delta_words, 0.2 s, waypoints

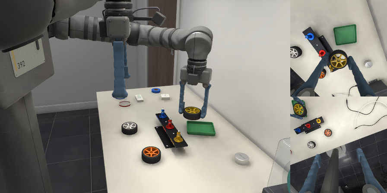R -59 192 548, 0 100 0, 2 0 -100, 124. L 172 372 745, -1 100 0, 90 0 -44, 63. Camera 491, 0 39 92, 100 0 0

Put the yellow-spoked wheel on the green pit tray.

L right 40 down 20 away 40 cw 1 tipright 1 close 10
